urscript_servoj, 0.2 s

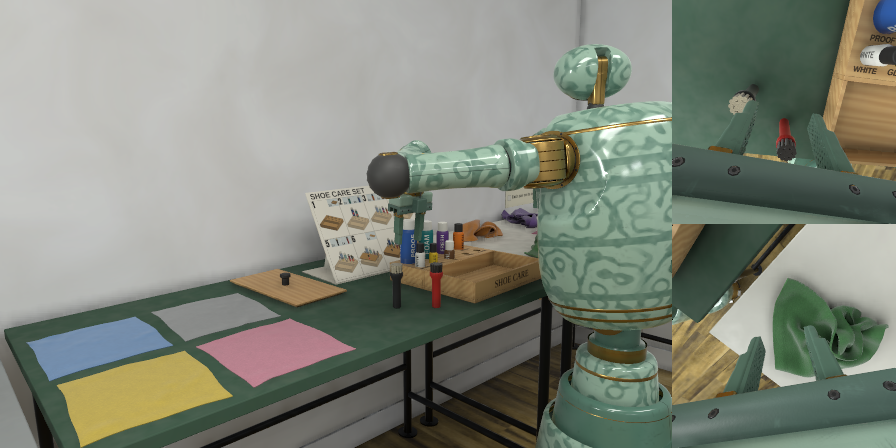R joints 88 72 -76 115 128 -117 21, 430 -358 186, 1 1 -100, 87 -50 0, 44. L joints 92 65 -82 126 118 -108 91, 423 270 175, 12 -2 -99, -8 -100 1, 55. Torso joints 302. Base. Camera -557 1256 466, 78 -60 -18, -61 -79 -3
servoj([1.5438, 1.2575, -1.3184, 1.9997, 2.2392, -2.0391, 0.3698]) # right
rq_move(153) # right
servoj([1.6082, 1.1283, -1.4376, 2.2006, 2.0540, -1.8847, 1.5927]) # left
rq_move(126) # left
set_torso([0.302])
set_base([0.000, 0.000, 0.0000])

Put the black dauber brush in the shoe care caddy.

servoj([1.5441, 1.2568, -1.3189, 1.9994, 2.2393, -2.0402, 0.3708]) # right
servoj([1.5911, 1.2037, -1.4441, 2.1405, 2.1224, -1.9180, 1.4756]) # left
set_base([0.000, 0.000, 0.0001])
